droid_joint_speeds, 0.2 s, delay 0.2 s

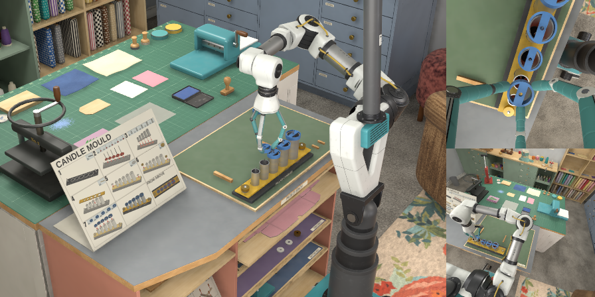R joints 120 7 -85 105 -66 91 110, 322 128 1020, 0 0 -100, -98 19 0, 37, tips 0 -25 199, 22 13 199, -22 12 199. Torso joints 255. Base. Camera -804 1681 2275, 54 -64 -55, -76 -65 1

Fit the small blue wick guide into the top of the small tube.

[0.00, 0.00, 0.00, 0.00, 0.00, 0.00, 0.00, 0.87, 0.000, 0.000, 0.000, 0.000, 0.000, 0.000, 0.000, 0.000, 0.000, 0.000, 0.000, 0.000, 0.00]
